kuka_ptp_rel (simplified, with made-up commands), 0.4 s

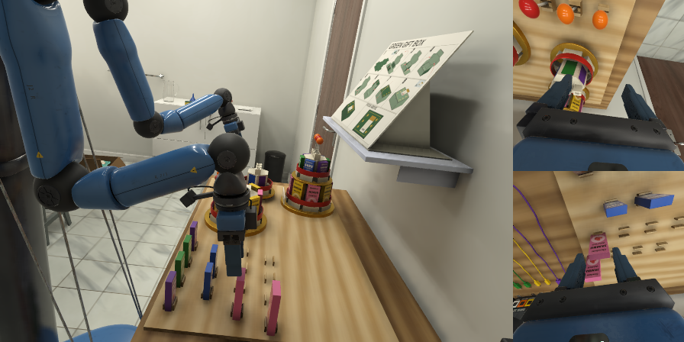R joints 11 -2 117 0 -107 0, 430 -287 139, 14 -3 -99, 19 98 0, 51. L joints 34 14 99 17 -96 -43, 526 434 165, 39 -9 -91, 24 97 0, 92. Torso joints 801. Base. Camera 339 -821 523, 20 92 -33, 98 -17 11

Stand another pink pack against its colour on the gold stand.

R: PTP_REL {A1 -0.01, A2 -1.15, A3 -4.34, A4 0.03, A5 5.43, A6 -0.31}
R: GRIP(47.6)
L: PTP_REL {A1 0.01, A2 0.02, A3 -0.06, A4 0.00, A5 0.02, A6 -0.01}
